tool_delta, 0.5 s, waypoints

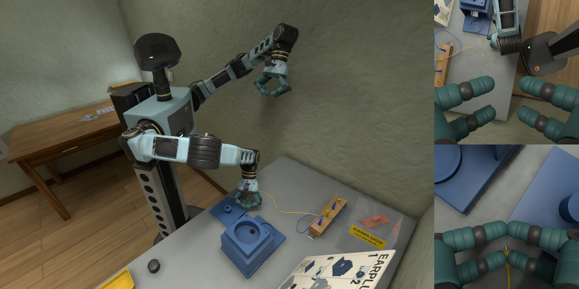R 69 691 541, -12 88 -47, -97 0 24, 0, tips 19 -7 109, 19 7 109, -19 8 108, -19 -8 108. L 175 284 726, -28 91 -32, -76 0 65, 22, tips 19 19 109, 19 -19 109, -19 -19 109, -19 19 109. Base. Camera 697, -4 55 83, 100 8 0

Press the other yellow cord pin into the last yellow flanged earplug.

R501501498t500501499i500498499m500497498r500503498 L500500500500500500501t500500500i500500500m500499500r500501500 B500500500
